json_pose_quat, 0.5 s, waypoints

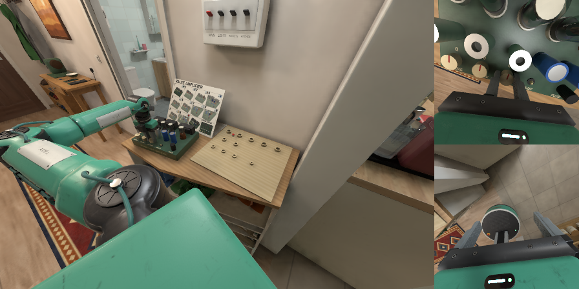R 551 -186 250, 0 0 -100, 0 -100 0, 110. L 209 786 74, 0 0 -100, 58 -82 0, 27. Base. Head 52 40. Camera 106 69 566, 47 60 -64, 79 -62 0
{"right": {"position": [0.551, -0.186, 0.250], "rotation": [0.001, 1.000, 0.000, -0.001], "gripper": 0.110}, "left": {"position": [0.209, 0.786, 0.074], "rotation": [0.001, 0.953, 0.302, 0.002], "gripper": 0.027}, "base": [0.000, 0.000, 0.000], "head": [0.906, 0.697]}

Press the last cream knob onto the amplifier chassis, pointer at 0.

{"right": {"position": [0.551, -0.187, 0.250], "rotation": [0.000, 1.000, 0.000, 0.000]}, "left": {"position": [0.209, 0.786, 0.066], "rotation": [0.000, 0.951, 0.308, 0.004], "gripper": 0.000}, "base": [0.000, 0.000, -0.001]}
